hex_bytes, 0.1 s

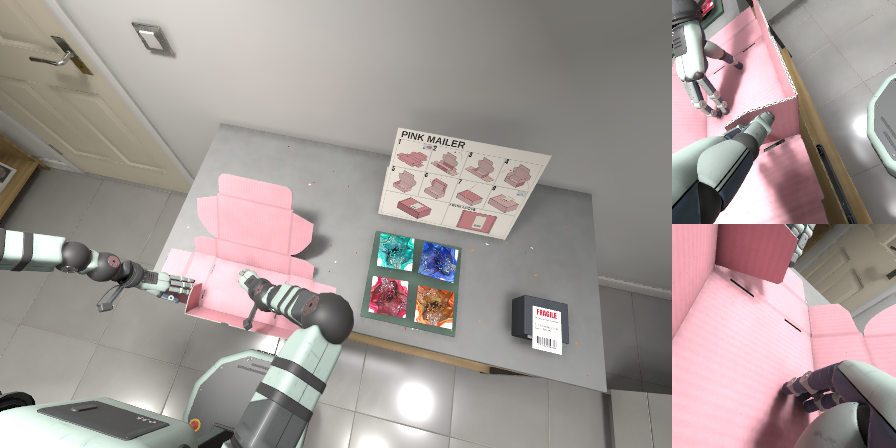R -252 1007 211, -1 100 1, -74 -2 68, 81, tips 12 -9 103, 17 88 105, 2 94 104, -10 91 102. L -502 957 187, -25 96 -14, -96 -26 -10, 24, tips 47 -87 62, 22 -120 82, 4 -128 87, -15 -122 81. Base. Camera 1819, 0 92 39, 100 0 0

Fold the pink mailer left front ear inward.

80080080080080080000080080080080080080080080080080080080086C7987BD7A3861753B0A8008008008008008008008008007FE8007ED800800800
